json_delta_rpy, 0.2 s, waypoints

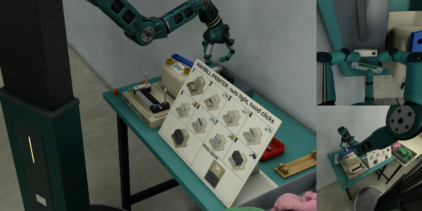R 573 -201 147, -2 1 -100, -56 83 2, 41, tips 0 -29 136, 25 14 136, -25 14 136. Base. Camera -841 -956 994, 68 49 -55, 59 -81 0

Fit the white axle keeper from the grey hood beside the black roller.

{"arm": {"position": {"x": 16.6, "y": -12.7, "z": -20.0}, "rotation": {"roll": -0.5, "pitch": -0.9, "yaw": -0.1}, "thumb": {"thumb_x": 0.0, "thumb_y": -0.8, "thumb_z": 0.5}, "index": {"index_x": -0.7, "index_y": -0.2, "index_z": 0.3}, "middle": {"middle_x": -0.4, "middle_y": -0.1, "middle_z": 0.1}}}
